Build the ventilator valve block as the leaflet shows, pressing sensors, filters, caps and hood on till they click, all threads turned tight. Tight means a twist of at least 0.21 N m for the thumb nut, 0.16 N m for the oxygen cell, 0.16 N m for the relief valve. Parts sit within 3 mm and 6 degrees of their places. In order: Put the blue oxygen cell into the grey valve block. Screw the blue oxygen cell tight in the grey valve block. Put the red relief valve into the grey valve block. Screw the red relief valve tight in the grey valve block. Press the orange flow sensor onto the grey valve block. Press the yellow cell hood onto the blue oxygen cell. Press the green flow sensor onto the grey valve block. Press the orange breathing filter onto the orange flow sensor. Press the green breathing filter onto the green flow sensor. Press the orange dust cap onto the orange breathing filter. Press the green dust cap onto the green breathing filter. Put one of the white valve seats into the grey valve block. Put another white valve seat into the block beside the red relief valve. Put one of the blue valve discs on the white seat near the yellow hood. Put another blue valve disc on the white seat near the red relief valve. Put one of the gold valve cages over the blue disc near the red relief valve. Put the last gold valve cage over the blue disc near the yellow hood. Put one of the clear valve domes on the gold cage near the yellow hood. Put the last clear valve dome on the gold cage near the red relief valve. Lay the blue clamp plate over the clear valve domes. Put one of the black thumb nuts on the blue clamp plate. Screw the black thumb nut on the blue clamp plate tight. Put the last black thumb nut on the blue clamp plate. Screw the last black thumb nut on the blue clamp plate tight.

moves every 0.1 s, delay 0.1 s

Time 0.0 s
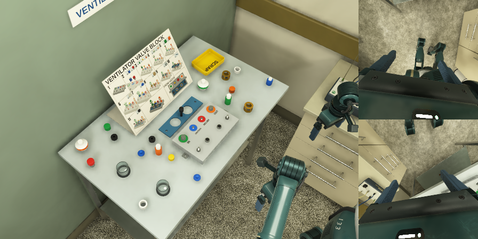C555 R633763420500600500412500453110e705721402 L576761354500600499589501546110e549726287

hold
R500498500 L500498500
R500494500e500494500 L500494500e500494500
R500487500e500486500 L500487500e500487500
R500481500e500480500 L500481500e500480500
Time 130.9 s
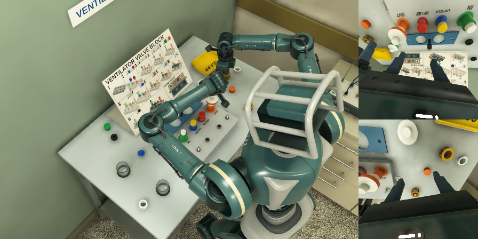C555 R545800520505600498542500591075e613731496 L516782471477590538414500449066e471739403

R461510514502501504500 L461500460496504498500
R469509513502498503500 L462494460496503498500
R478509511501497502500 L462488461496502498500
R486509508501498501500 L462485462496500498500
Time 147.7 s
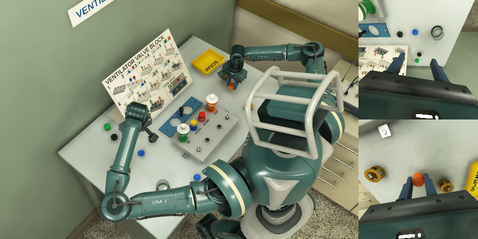C555 R561809515501600501429500571028e633739497 L457772425483596524419500441066e454740341

R483466471502516497500
R479468469502516498500
R475469468501514498500
R475469469500513499500
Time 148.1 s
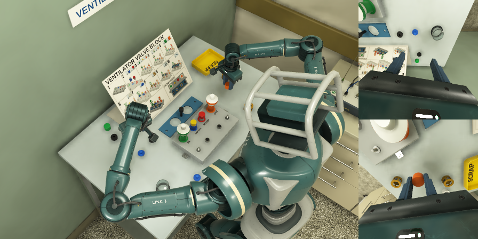C555 R552796502505600503446500584028e626731497 L457772425483596524419500441066e454740341

R474470469499513501500
R475472470499512502500
R475480473498510503500
R476488477498509504500
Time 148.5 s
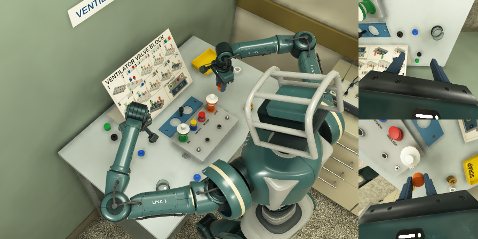C555 R542786490502600501461500592028e617725495 L457772425483596524419500441066e454740341

R480499484499506503500e484496497
R485506491
R491506496500501501500
hold
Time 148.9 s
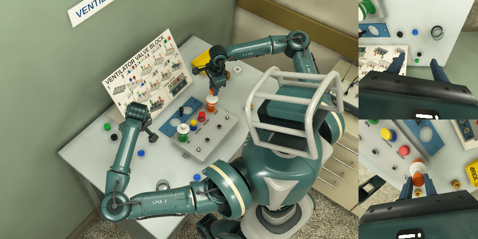C555 R537787487500600500464500593028e612725495 L457772425483596524419500441066e454740341

hold
hold
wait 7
R500501500
R500503500499500499500
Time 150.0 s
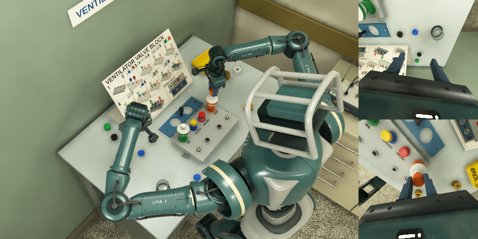C555 R537787487500600500465500594028e612725495 L457772425483596524419500441066e454740341

R500505500
R500506500
R500506500
R500506500
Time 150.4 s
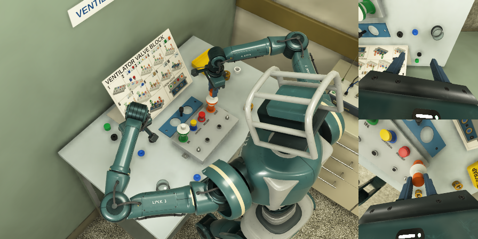C555 R537789487501600499465501594028e611726495 L457772425483596524419500441066e454740341

R499506500
R500506500
R500506500
R500506500
